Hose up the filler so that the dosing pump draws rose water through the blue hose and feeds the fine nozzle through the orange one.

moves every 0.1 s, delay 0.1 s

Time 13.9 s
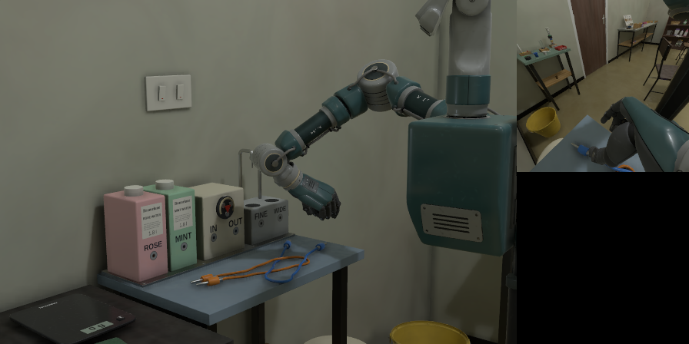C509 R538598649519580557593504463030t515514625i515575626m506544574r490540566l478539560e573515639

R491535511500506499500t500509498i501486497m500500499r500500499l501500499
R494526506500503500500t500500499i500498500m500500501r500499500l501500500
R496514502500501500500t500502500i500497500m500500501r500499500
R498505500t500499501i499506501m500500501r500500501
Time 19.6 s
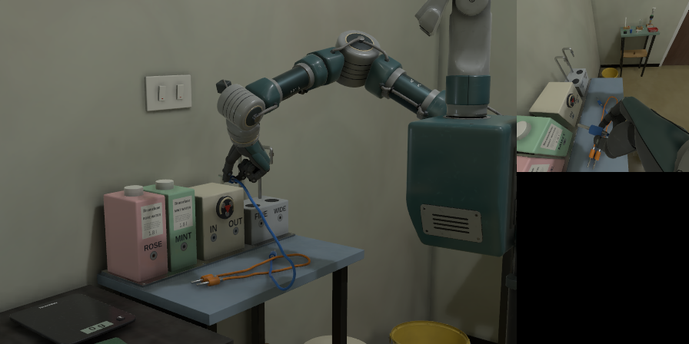C509 R483563596448578535575523562004t515533624i515561625m507545563r490543556l478542551e552499609

R469521480499492501500t503516494i503485495e475545495
R472530488500495501500t503520492i503482493e478549496
R478533496500497501500t503523491i503479491e484544498
R483531501500498501500t503519493i503482493e489537499
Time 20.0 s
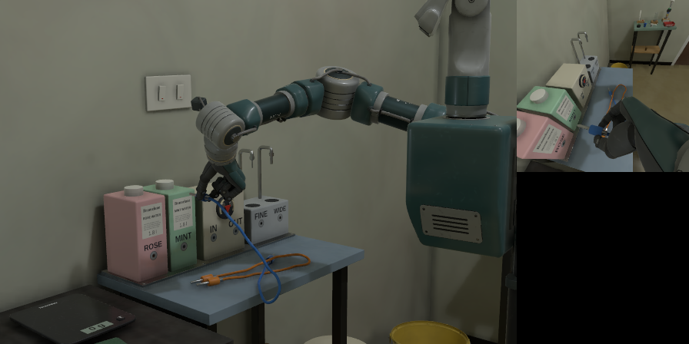C509 R469573588444578529569524569004t515534624i516561625m507545563r490543556l478542551e542517606

R486530503500498501500t503517494i503483494e492533499
R487530503t503518493i503482493e493532497
R487530502500499501500t502514495i501486495e494533496
R486529502500498501500e494527493
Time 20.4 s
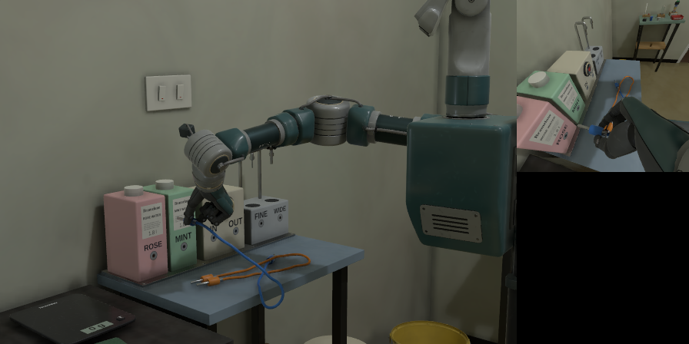C509 R463586589443577527567525570004t515534624i515561625m507545563r490543556l478542551e537532605

R486529502e495528492
R486529502t503516495i503485495
R486530502500499501500e496530488
R487528503t503519493i503482493e497528488
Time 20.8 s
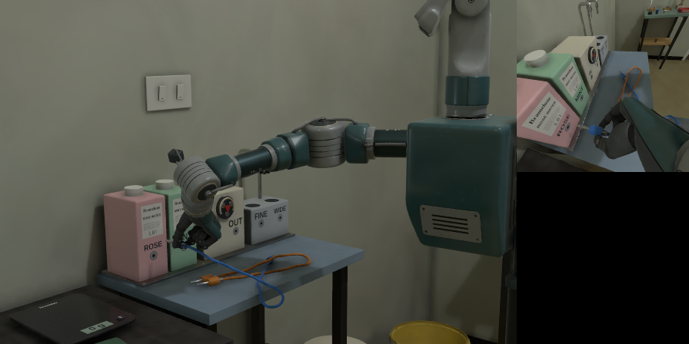C509 R456599590442577526566525571004t515534624i516561625m507545563r490543556l478542551e535544601

R490523502500499500500t503522492i503478491e499521489
R493516501t503518494i503481493e499511490
R497508500500499500500t503517494i503483494
Rt503514496i502486496
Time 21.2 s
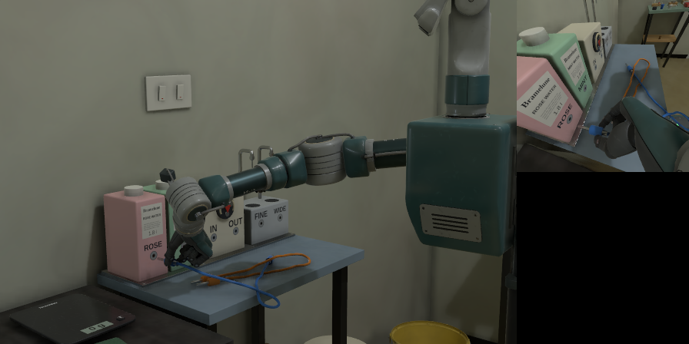C509 R451609591442577526565525572004t515534624i516561625m507545563r490543556l478542551e534553597

R501500500i501486495
hold
R501499500500500501500
R500499503501501501500
